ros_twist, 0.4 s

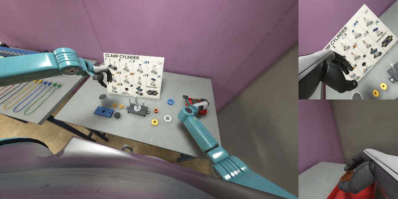R 570 -213 72, 83 -1 -56, 10 -98 17, 36, tips 16 21 124, 21 67 124, 4 78 126. L 432 344 238, 0 0 -100, -100 0 0, 27, tips 15 -26 124, 24 -68 125, 6 -68 126. Base. Head 14 54. Camera 102 18 634, 57 14 -81, 25 -97 0

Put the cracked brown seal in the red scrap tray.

right_twist: {linear: {x: 0.000, y: 0.007, z: -0.085}, angular: {x: 0.00, y: 0.00, z: 0.00}}
right_gripper: {position: 0.021}
right_thumb: {thumb_x: 0.000, thumb_y: 0.000, thumb_z: 0.000}
right_index: {index_x: 0.000, index_y: 0.000, index_z: 0.000}
right_middle: {middle_x: 0.000, middle_y: 0.000, middle_z: 0.000}
left_twist: {linear: {x: 0.000, y: 0.000, z: 0.000}, angular: {x: 0.00, y: 0.00, z: 0.00}}
left_gripper: {position: 0.027}
left_thumb: {thumb_x: 0.000, thumb_y: 0.000, thumb_z: 0.000}
left_index: {index_x: 0.000, index_y: 0.000, index_z: 0.000}
left_middle: {middle_x: 0.000, middle_y: 0.000, middle_z: 0.000}
cmd_vel: {linear: {x: 0.000, y: 0.000}, angular: {z: 0.000}}
head: {pan: 0.00, tilt: 0.00}
